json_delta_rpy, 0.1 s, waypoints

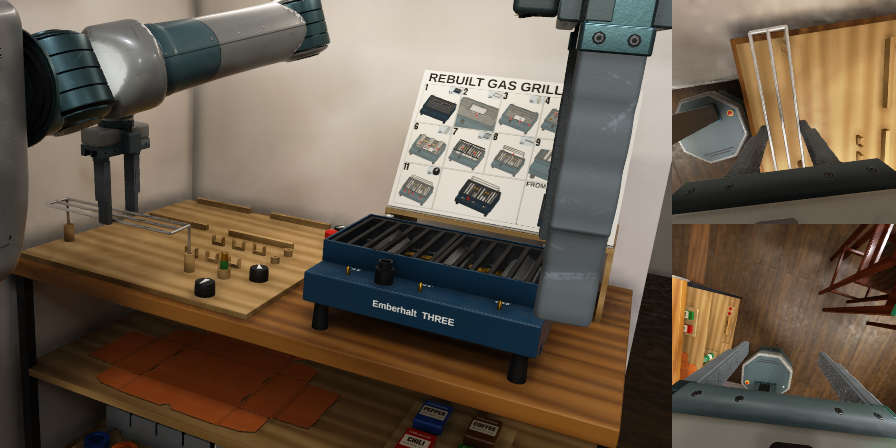R 668 -95 361, 0 0 -100, 0 -100 0, 128. L -85 594 107, 0 4 -100, 14 99 4, 59. Base. Camera 644 -469 468, -26 92 -27, 95 29 8

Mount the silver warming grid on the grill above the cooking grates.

{"right": {"position": {"x": -0.1, "y": -0.2, "z": 0.1}, "rotation": {"roll": 0.1, "pitch": -0.1, "yaw": 0.0}}, "left": {"position": {"x": 0.0, "y": 0.1, "z": 10.0}, "rotation": {"roll": 0.1, "pitch": 0.0, "yaw": 0.0}, "grip": 0.39}, "base": {"forward": 0.0, "left": 0.1, "turn_left": 0.0}}
